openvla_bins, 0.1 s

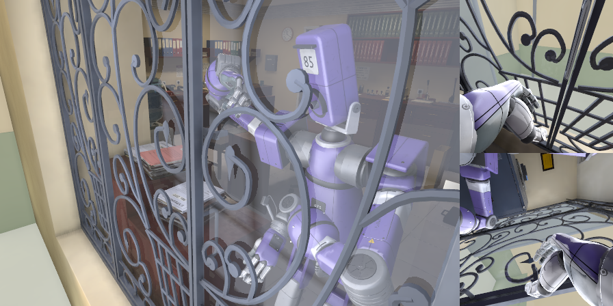R -2 -99 729, -37 84 -39, 63 -8 -77, 47, tips 15 16 125, 21 77 126, 4 78 125, -13 78 122. L 44 329 830, -59 72 38, 19 -33 92, 44, tips 15 -18 124, 21 -76 125, 4 -76 125, -13 -76 122. Camera 1623, 2 -94 -35

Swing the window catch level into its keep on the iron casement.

done
